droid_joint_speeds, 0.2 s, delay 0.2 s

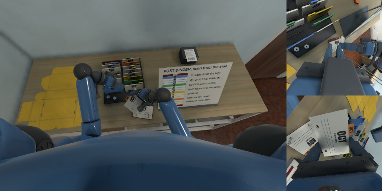R joints -27 -11 118 22 -77 57, 391 35 135, 26 55 -79, 40 68 61, 89. L joints 7 1 120 40 -112 -16, 436 128 206, 11 -58 -80, -48 -74 47, 16. Torso joints 752. Base. Head 0 66. Camera 90 1 855, 41 0 -91, 0 -100 0

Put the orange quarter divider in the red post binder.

[-0.25, 0.26, -0.21, -0.53, -0.58, 1.55, 0.16, -0.36, 0.81, -1.24, -0.84, 0.23, -1.30, 0.83, 0.000, 0.000, 0.000, 0.00, 0.00, 0.00]
